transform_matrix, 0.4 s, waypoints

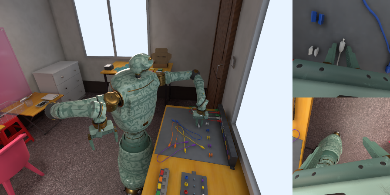R 298 -427 259, 0 1 -100, -36 -93 -1, 110. L 453 315 17, -1 0 -100, -81 -59 1, 26. Base. Camera 903 -694 860, -63 61 -48, 71 70 -5
right matrix: 0.933 -0.359 -0.004 0.298 -0.359 -0.933 0.008 -0.427 -0.007 -0.006 -1.000 0.259; gripper: 0.110
left matrix: 0.591 -0.807 -0.010 0.453 -0.807 -0.591 -0.001 0.315 -0.005 0.009 -1.000 0.017; gripper: 0.026
base: 0.000 0.000 0.000

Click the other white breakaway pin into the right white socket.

left matrix: 0.589 -0.808 -0.006 0.453 -0.808 -0.589 -0.004 0.316 -0.001 0.007 -1.000 0.015; gripper: 0.000
